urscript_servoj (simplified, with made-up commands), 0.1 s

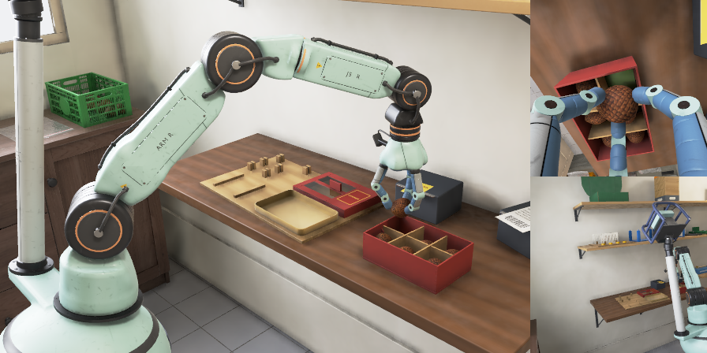R joints 30 30 70 7 70 15, 504 -278 110, 1 1 -100, 69 -72 0, 34, tips 0 -25 147, 22 13 147, -22 12 146. Torso joints 138. Base. Camera -412 -925 675, 59 70 -41, 75 -66 -5
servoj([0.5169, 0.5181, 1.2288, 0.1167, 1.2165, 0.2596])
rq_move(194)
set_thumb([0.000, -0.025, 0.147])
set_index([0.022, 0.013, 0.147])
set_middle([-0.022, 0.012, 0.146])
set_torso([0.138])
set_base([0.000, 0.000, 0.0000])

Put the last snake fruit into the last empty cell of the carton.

servoj([0.5169, 0.5278, 1.2247, 0.1151, 1.2091, 0.2584])
rq_move(220)
set_thumb([0.000, -0.016, 0.144])
set_index([0.010, 0.006, 0.142])
set_middle([-0.012, 0.006, 0.142])
